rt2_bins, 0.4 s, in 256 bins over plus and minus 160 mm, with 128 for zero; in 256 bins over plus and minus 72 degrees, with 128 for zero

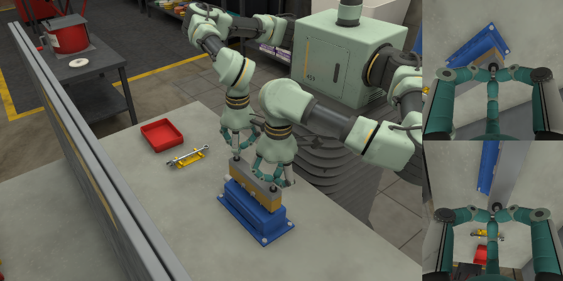R 460 33 187, 0 0 -100, 96 -28 0, 8, tips 0 -12 132, 11 6 132, -10 6 132. L 465 186 187, 0 -1 -100, 10 100 -1, 8, tips 0 13 132, 10 -6 132, -10 -5 132. Base. Camera 893 621 777, -40 -69 -60, -83 55 -7

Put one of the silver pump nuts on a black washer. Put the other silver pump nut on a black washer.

0 129 128 127 128 129 132 255 128 128 128 128 128 128 128 128 128 129 128 127 128 128 128 255 128 128 128 128 128 128 127 128 129 128 128 128
